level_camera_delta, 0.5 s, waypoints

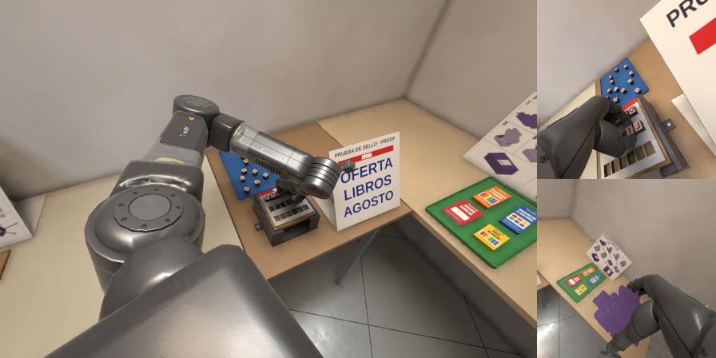R 566 -24 82, 0 100 0, 79 0 61, 96, tips 15 -12 123, 21 106 124, 4 106 125, -13 107 122, -28 104 102. L 77 526 420, 0 100 1, 45 1 -89, 5, tips 17 -33 124, 21 -60 125, 7 -45 63, -10 -43 56, -22 -42 50. Base. Head 52 47. Camera 624, 0 73 69, 100 0 0

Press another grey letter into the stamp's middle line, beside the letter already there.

R502501504500500500500 L502497502499501500505t499503500i499496500m500500501r500500500l500500500 B500500500
